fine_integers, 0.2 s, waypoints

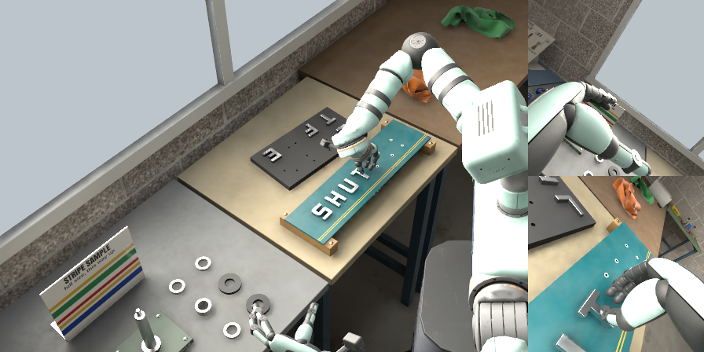R 373 -330 60, 2 1 -100, -47 -88 -2, 14, tips 13 28 103, 18 54 105, 3 54 105. L 432 333 370, 28 -95 -16, -96 -28 -4, 81, tips 13 10 103, 18 -89 104, 3 -89 105. Base. Camera 266 885 1292, 22 -66 -72, -97 -24 -7
37293,-32972,6030,-30324,7570,-203,1398,1334,2766,10267,1805,5426,10503,315,5421,10503,43235,33296,36974,15358,-11907,13456,8060,1269,1026,10333,1784,-8897,10428,342,-8946,10526,0,0,0

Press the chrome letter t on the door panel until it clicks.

37361,-33336,5940,-30519,7773,82,2612,1134,1667,10605,1808,5433,10502,315,5621,10503,43491,33004,37031,15423,-11922,13436,8060,1267,1024,10334,1784,-8896,10429,342,-8945,10527,15,32,-3
